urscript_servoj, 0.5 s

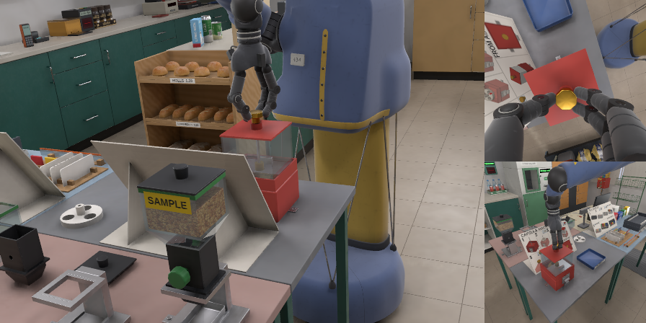R joints 133 3 -115 97 -62 40 18, 686 153 277, 0 -1 -100, -97 24 0, 28, tips 0 -27 176, 15 25 177, -15 24 177. Torso joints 520. Base. Camera 1725 965 654, -71 -60 -36, -61 78 -9
servoj([2.3192, 0.0576, -2.0131, 1.7005, -1.0895, 0.6897, 0.3110])
rq_move(208)
set_thumb([0.000, -0.027, 0.176])
set_index([0.015, 0.025, 0.177])
set_middle([-0.015, 0.024, 0.177])
set_torso([0.520])
set_base([0.000, 0.000, 0.0000])

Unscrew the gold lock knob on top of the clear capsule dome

servoj([2.4243, 0.0118, -2.1509, 1.7286, -0.8755, 0.7519, -0.6450])
rq_move(233)
set_thumb([0.000, 0.001, 0.164])
set_index([0.015, 0.004, 0.170])
set_middle([-0.015, 0.004, 0.170])
set_base([0.000, 0.000, 0.0001])
